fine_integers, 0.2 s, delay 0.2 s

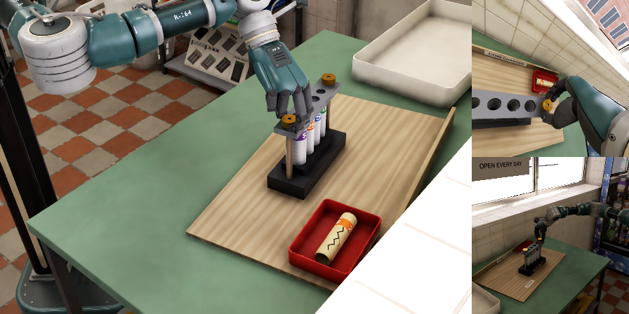R 601 -384 179, -2 -1 -100, 53 -85 0, 30, tips 15 24 124, 24 69 125, 6 69 126, -10 41 56, -22 41 51. Base. Camera 531 -1219 748, -3 79 -61, 100 -1 -5
60120,-38404,17950,30168,8729,-296,3006,1525,2419,12442,2378,6930,12520,641,6920,12555,-1017,4150,5644,-2163,4111,5105,0,0,0

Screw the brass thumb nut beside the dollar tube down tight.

60179,-38327,17822,23677,20778,-225,3251,1549,2278,12441,2379,7015,12521,640,7035,12555,-1017,4050,6244,-2163,3911,5606,0,0,0
